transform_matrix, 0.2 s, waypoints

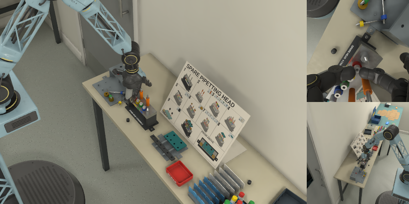R 622 -173 108, 6 1 -100, 86 51 5, 5, tips 0 -17 158, 30 96 175, 0 12 160, -30 103 173. Base. Camera -86 -1351 1509, 39 57 -72, 82 -57 0
matrix: -0.514 0.856 0.056 0.622 0.857 0.514 0.012 -0.173 -0.018 0.054 -0.998 0.108; gripper: 0.005; thumb: 0.000 -0.017 0.158; index: 0.030 0.096 0.175; middle: 0.000 0.012 0.160; ring: -0.030 0.103 0.173
base: 0.000 0.000 0.000

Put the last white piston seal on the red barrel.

matrix: -0.512 0.857 0.056 0.622 0.859 0.513 0.012 -0.173 -0.019 0.055 -0.998 0.108; gripper: 0.000; thumb: 0.000 -0.015 0.157; index: 0.030 0.095 0.175; middle: 0.000 0.010 0.159; ring: -0.030 0.105 0.172
